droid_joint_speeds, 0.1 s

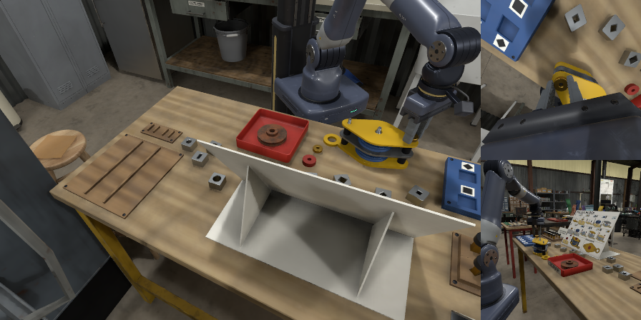R joints 6 30 75 0 74 166, 533 -49 103, 0 0 -100, 14 -99 0, 26. Torso joints 380. Camera 916 -630 607, -67 22 -70, 36 93 -6

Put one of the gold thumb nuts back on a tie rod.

[0.00, 0.00, 0.00, 0.00, 0.00, 0.00, 1.00, 0.000]
